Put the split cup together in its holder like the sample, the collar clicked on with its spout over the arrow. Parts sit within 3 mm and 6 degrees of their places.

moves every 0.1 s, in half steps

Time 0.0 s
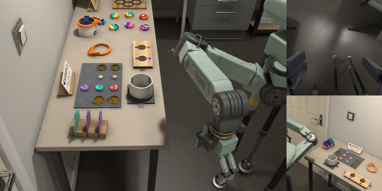C543 R554684373500600500456500590120e543643461

hold
B504498496
B513493487
B526486475
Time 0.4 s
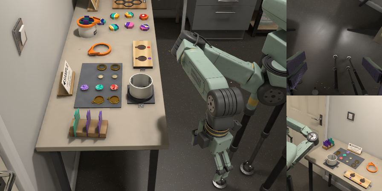C543 R550684375500600500457500590120e541643463

B537480463
B546475453
B552471448
B555469445
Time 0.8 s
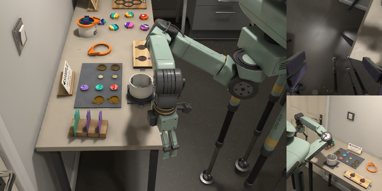C543 R512684397500600500471500596120e519643482

B552471448
B547474452
B539478460
B529484470
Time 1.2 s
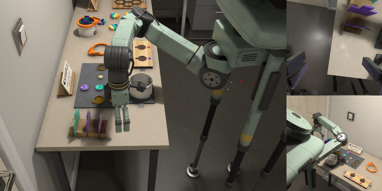C543 R483684418500600500483500598120e498643505

B517491482
hold
hold
hold
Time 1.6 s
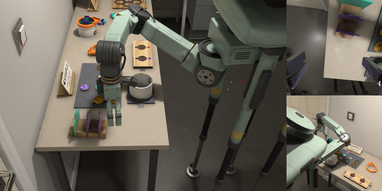C543 R477684424500600500486500599120e495643511

hold
hold
hold
hold
R496500502500512500460
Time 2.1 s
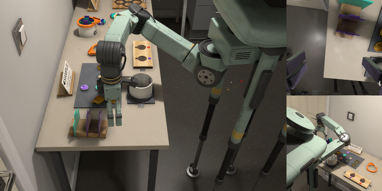C543 R477684424500600500486500599120e495643511

R492502502500528500460
R483504504500552500460
R479504503500570500460
R477504507500582500460e500500500
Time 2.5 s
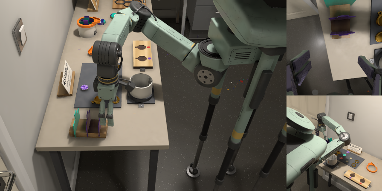C543 R475685425500600500513500599106e496640511

R475504505500584500460e499504502
R475506505500584500460e500502500
R475504505500586500460e497506501
R475504505499586502460
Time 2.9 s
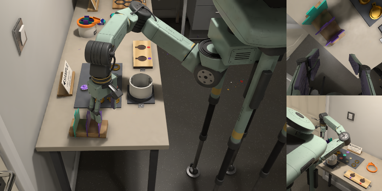C543 R470686426500600500568500573070e496641511

R475504505500584500463e497504501
R475504505500582500500e494510498
R477504507500578500500e498502499
R482504505500562500500e504492500
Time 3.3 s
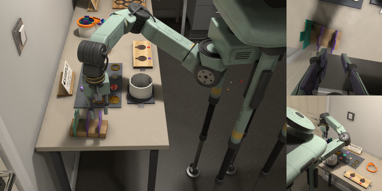C543 R464687427500600500598500521034e495641511

R489500502500540500500
R494502501502520501500
hold
hold
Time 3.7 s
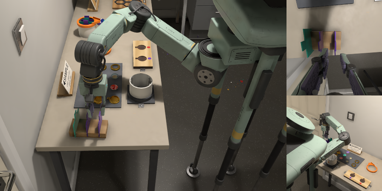C543 R462687428500600500600500495028e496640511

hold
hold
R501508510500500500497
R503520518498500499488
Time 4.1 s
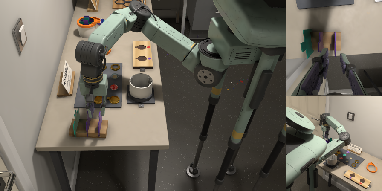C543 R462688429500600500600500495025e496640511

R503534521
R501540520
R501538513
R501530506
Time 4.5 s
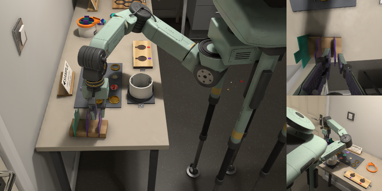C543 R463696433500600500600500495016e496644516

R503516499
R500506500
R500500500
R500500500500502500484
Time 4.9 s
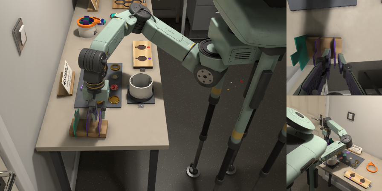C543 R463697433501600500600499495016e496645516

hold
hold
hold
hold
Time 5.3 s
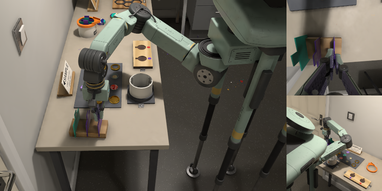C543 R463697433500600500600500494003e496645516

hold
hold
hold
hold
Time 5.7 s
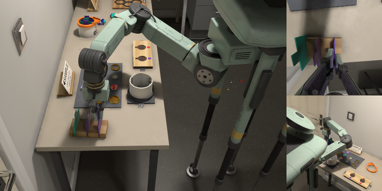C543 R463697433500600500600500494002e496645516

hold
R500484500
R500466500
R502446504
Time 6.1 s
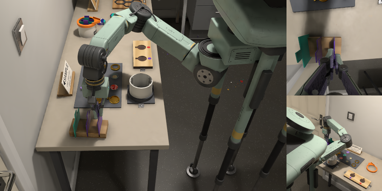C543 R463693433500600500600499494002e497643516

R506430509500498500500
R513414520500494500500
R522410533502486501500
R535422553502468501500
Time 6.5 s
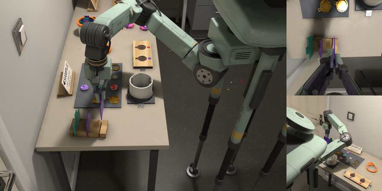C543 R466675438499600500600501502002e501637518

R546444570500448500500
R554468582501432498500
R558488587501422498500
R558500587501420498500e548530573
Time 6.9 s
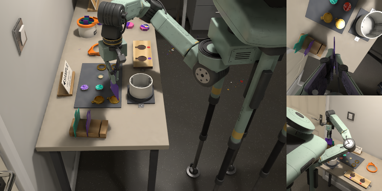C543 R478669455499600499587502549002e508641531

R557502586502420497500e564512571
R560500588503418499500e584498573
R560502588501418498500e591500570
R557502586501420498500e599498564
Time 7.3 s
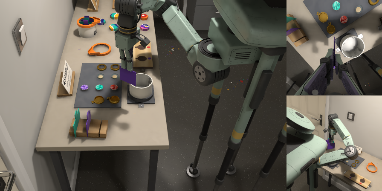C543 R488669471499600499552501585002e524643546

R557504589501418498500e612496559
R557512586501426498500e619498552
R553522577501442498500e611508542
R538528555501466498500e579516529
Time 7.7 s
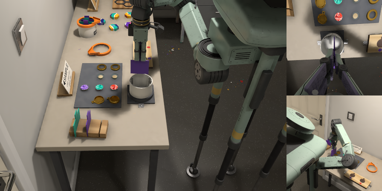C543 R501672490500600499500501600002e548643558

R523526534501484498500e551508516
R509516515e527498506
hold
R500500500
hold
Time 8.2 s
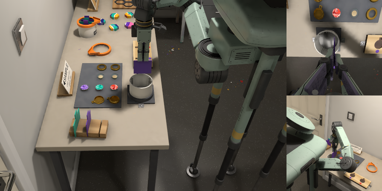C543 R503675493500600500496500600002e555644560

R500502500
R495510497
R492516495500502500500
R492514495
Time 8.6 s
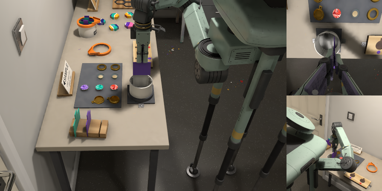C543 R502676492500600500496500600002e554645560

R495510497
R498512499
R500518500
R500528500
